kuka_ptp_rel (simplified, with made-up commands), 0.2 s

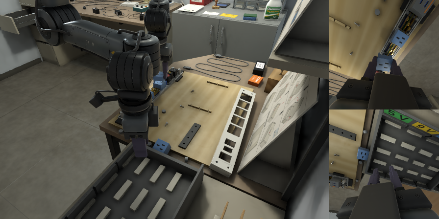R joints -5 3 4 97 68 -94 -101, 350 -360 124, 0 0 -100, 50 -87 0, 31. L joints -8 15 -59 105 -5 -87 -6, 178 -4 99, 0 1 -100, -95 -31 0, 39. Torso joints 647. Base. Camera 594 -638 531, -41 66 -63, 86 51 -3

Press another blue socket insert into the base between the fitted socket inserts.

L: PTP_REL {A1 1.87, A2 -0.65, A3 -2.98, A4 -2.00, A5 -4.07, A6 1.15, A7 -4.39}
L: GRIP(29.5)
